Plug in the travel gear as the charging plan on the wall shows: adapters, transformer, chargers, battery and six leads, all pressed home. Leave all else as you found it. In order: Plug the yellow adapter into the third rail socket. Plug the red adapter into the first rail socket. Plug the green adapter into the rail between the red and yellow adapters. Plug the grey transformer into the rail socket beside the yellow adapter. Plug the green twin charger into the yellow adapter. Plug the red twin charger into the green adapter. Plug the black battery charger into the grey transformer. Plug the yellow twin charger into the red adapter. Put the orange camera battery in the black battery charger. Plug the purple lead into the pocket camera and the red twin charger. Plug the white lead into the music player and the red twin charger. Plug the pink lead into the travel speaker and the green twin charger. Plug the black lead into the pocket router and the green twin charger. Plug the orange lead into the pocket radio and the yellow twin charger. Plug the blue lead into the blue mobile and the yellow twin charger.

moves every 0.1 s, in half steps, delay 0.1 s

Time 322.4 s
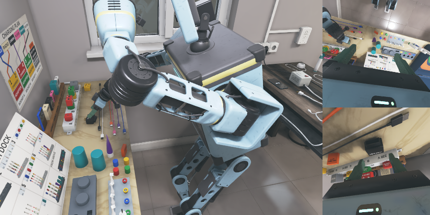C535 R404683488435576498503500400070e479634556 L464581430500600500522500403110e483561364

R492538498
R494530499
R496524500
R498516499
R499510502
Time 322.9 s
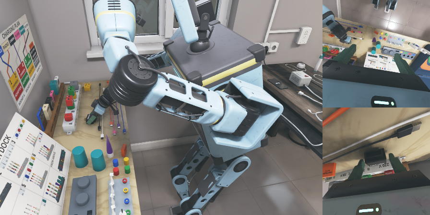C535 R402690488435576498503500400070e479637554 L464581430500600500522500403110e483561364

hold
R500502500
hold
hold
R500500500501500498460
R500500500500500500460
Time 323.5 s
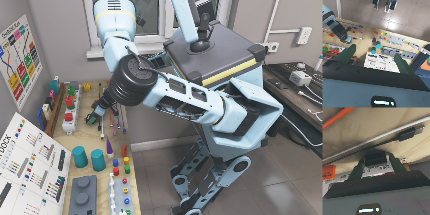C535 R402691488435576498503500400070e479638554 L464581430500600500522500403110e483561364

R500498500500500500460
R500500500500500500460
R498500499500500500490
R500500500500500500490
R502494501500500500490
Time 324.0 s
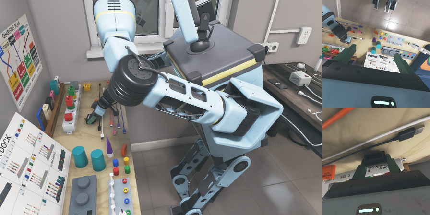C535 R402691488435576498503500400053e479638554 L464581430500600500522500403110e483561364

R504484500
R506468501
R511452505497502501500
R512438512488512501500
R509430527478524500500
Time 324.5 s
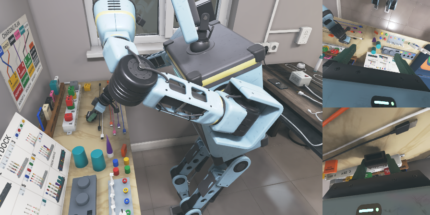C535 R404681489435576498499496400053e480633557 L464581430500600500522500403110e483561364

R504430542462538500500
R495436560449554500500
R488446572437564501500
R478454578433568501500
R467460582429572499500
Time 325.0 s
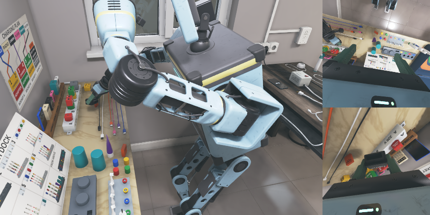C535 R403666504433574494459456420053e489623569 L464581430500600500522500403110e483561364

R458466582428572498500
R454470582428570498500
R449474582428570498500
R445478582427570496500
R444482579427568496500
